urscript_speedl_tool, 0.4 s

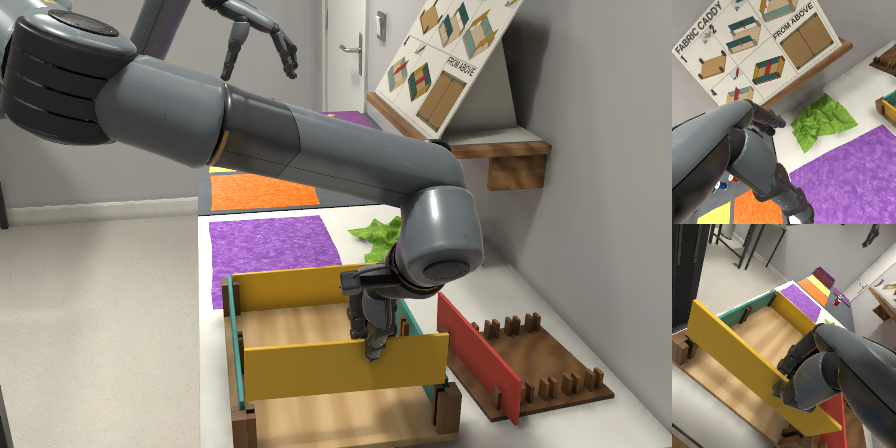R 41 450 711, -6 100 6, -31 -7 95, 0, tips 17 38 123, 24 55 125, 6 53 124, -13 51 121. L -138 233 1272, 0 100 0, -96 0 -27, 96, tips 17 13 122, 29 -106 123, 6 -107 125, -18 -107 121. Base. Camera 1416, 0 38 92, 100 0 0

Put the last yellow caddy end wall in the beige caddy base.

speedl(in_tool([0.000, -0.001, 0.008, 0.01, 0.04, -0.02]), a=5) # right
rq_move(254) # right
set_thumb([0.000, 0.000, 0.000]) # right
set_index([0.000, 0.000, 0.000]) # right
set_middle([0.000, 0.000, 0.000]) # right
set_ring([0.000, 0.000, 0.000]) # right
speedl(in_tool([0.000, 0.000, 0.000, 0.00, 0.00, 0.00]), a=5) # left
rq_move(0) # left
set_thumb([0.000, 0.000, 0.000]) # left
set_index([0.000, 0.000, 0.000]) # left
set_middle([0.000, 0.000, 0.000]) # left
set_ring([0.000, 0.000, 0.000]) # left
set_base([0.000, 0.000, 0.000])
